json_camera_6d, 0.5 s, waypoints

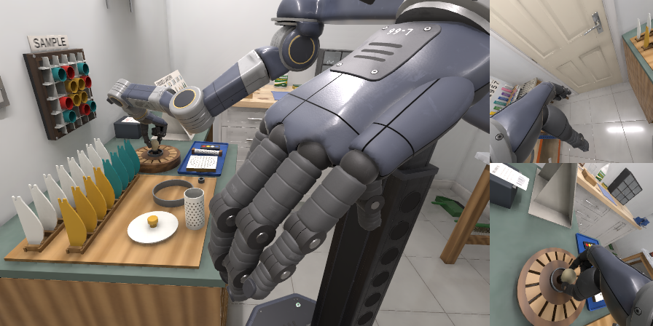R -346 -77 1020, -5 89 45, 50 -37 78, 16, tips 16 26 124, 15 69 126, 6 45 62, -10 43 56, -22 41 51. L 44 49 191, -5 89 45, 93 -12 34, 96, tips 15 12 123, 21 -106 124, 4 -106 125, -13 -107 122, -28 -104 102. Base. Camera 485, 5 -89 -44
{"right": {"position": [-0.346, -0.077, 1.020], "rotation": [-0.864, -0.265, 0.429, 0.502, -0.366, 0.784], "gripper": 0.016, "thumb": [0.016, 0.026, 0.124], "index": [0.015, 0.069, 0.126], "middle": [0.006, 0.045, 0.062], "ring": [-0.010, 0.043, 0.056], "little": [-0.022, 0.041, 0.051]}, "left": {"position": [0.044, 0.049, 0.191], "rotation": [-0.353, -0.433, 0.829, 0.934, -0.116, 0.338], "gripper": 0.096, "thumb": [0.015, 0.012, 0.123], "index": [0.021, -0.106, 0.124], "middle": [0.004, -0.106, 0.125], "ring": [-0.013, -0.107, 0.122], "little": [-0.028, -0.104, 0.102]}, "base": [0.000, 0.000, 0.000]}

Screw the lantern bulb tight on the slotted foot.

{"right": {"position": [-0.345, -0.077, 1.020], "rotation": [-0.859, -0.268, 0.436, 0.509, -0.364, 0.780], "gripper": 0.018, "thumb": [0.016, 0.024, 0.125], "index": [0.015, 0.071, 0.126], "middle": [0.007, 0.044, 0.063], "ring": [-0.010, 0.043, 0.056], "little": [-0.021, 0.041, 0.051]}, "left": {"position": [0.044, 0.049, 0.191], "rotation": [-0.354, -0.434, 0.829, 0.934, -0.116, 0.338], "gripper": 0.096, "thumb": [0.015, 0.012, 0.123], "index": [0.021, -0.106, 0.124], "middle": [0.004, -0.106, 0.125], "ring": [-0.013, -0.107, 0.122], "little": [-0.028, -0.104, 0.102]}, "base": [0.000, 0.000, 0.000]}
